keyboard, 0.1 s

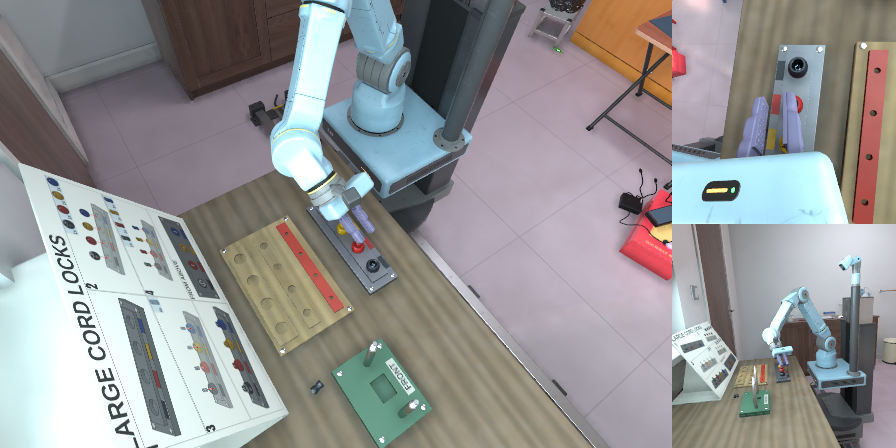R 66 641 382, 60 60 -53, -66 0 -75, 19. Base. Camera 695, 3 85 53, 100 -4 0

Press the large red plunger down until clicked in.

> r5
